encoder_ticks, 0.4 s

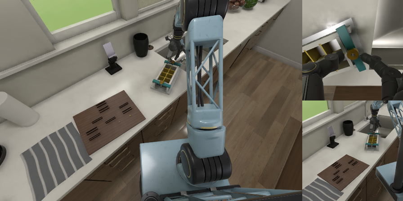R joints -2 41 -12 84 9 56 44, 820 -72 1025, 1 0 -100, 56 -83 0, 35, tips 0 -30 176, 30 124 157, 0 28 178, -30 125 156. Torso joints 536. Camera 10 196 1675, 55 -6 -83, -11 -99 0
2025,2515,1917,3003,2155,2680,2544,35,0,-30,176,30,124,157,0,28,178,-30,125,156,536

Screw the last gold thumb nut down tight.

2026,2524,1918,3007,2157,2668,2542,35,0,-30,176,30,125,157,0,29,178,-30,125,156,536
